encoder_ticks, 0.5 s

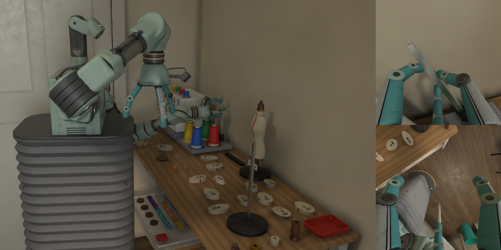R joints 170 74 -129 114 -126 160 -74, 278 -420 397, 0 0 -100, -71 -71 0, 142, tips 0 -82 147, 71 41 147, -71 41 147. L joints 23 26 -10 104 -8 -51 148, 671 384 200, 96 29 2, 29 -96 -2, 36, tips 0 4 145, 30 -21 147, -31 -20 147. Torso joints 307. Base. Camera 223 -1483 696, 14 95 -29, 99 -14 3
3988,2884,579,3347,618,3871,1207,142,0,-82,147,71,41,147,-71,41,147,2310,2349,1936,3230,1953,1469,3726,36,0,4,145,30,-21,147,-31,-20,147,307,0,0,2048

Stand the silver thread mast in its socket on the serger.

3988,2885,578,3348,618,3871,1206,142,0,-82,147,71,41,147,-71,41,147,2309,2349,1935,3230,1954,1468,3726,67,0,16,145,48,-31,148,-49,-30,147,307,0,0,2048
